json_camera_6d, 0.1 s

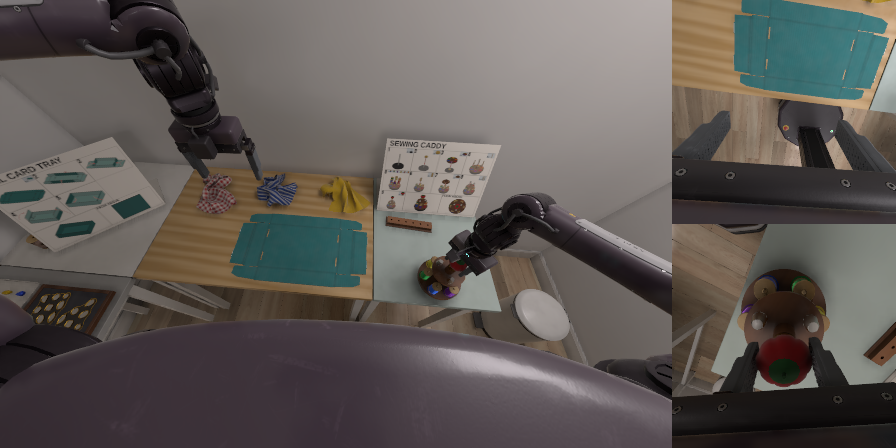R 368 125 686, 1 51 86, -45 -76 46, 50. L -229 -112 488, 0 52 85, 100 4 -3, 110. Base. Camera 821, 0 -52 -85
{"right": {"position": [0.368, 0.125, 0.686], "rotation": [-0.891, 0.397, -0.222, -0.454, -0.760, 0.464], "gripper": 0.050}, "left": {"position": [-0.229, -0.112, 0.488], "rotation": [0.048, -0.851, 0.523, 0.999, 0.040, -0.025], "gripper": 0.110}, "base": [0.000, 0.000, 0.000]}

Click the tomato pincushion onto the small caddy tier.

{"right": {"position": [0.367, 0.126, 0.689], "rotation": [-1.000, 0.018, -0.003, -0.017, -0.861, 0.508], "gripper": 0.041}, "left": {"position": [-0.229, -0.112, 0.488], "rotation": [0.048, -0.851, 0.524, 0.999, 0.040, -0.026], "gripper": 0.110}, "base": [0.000, 0.000, 0.000]}
